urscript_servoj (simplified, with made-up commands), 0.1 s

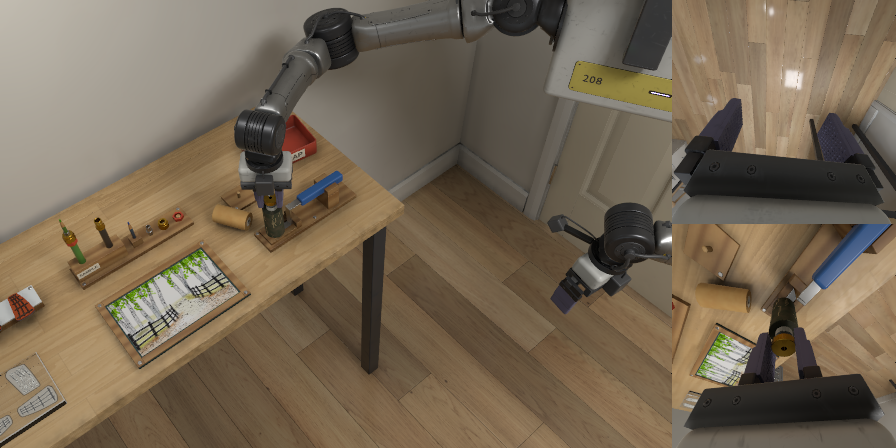R joints 31 72 -26 87 74 -96 -17, 457 -590 126, 0 0 -100, -36 93 0, 26. L joints 66 24 -77 110 69 -90 137, 445 14 104, 3 -16 -99, -82 56 -11, 94. Torso joints 394. Base. Camera 1200 -133 1108, -58 -25 -78, -37 93 -2
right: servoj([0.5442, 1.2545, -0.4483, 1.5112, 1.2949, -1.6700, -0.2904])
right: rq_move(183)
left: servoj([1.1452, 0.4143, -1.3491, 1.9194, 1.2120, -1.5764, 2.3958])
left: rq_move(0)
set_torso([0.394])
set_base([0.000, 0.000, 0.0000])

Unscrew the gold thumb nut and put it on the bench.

right: servoj([0.5618, 1.2652, -0.4800, 1.5119, 1.3076, -1.6572, -0.7778])
right: rq_move(254)
set_base([0.000, 0.000, -0.0003])
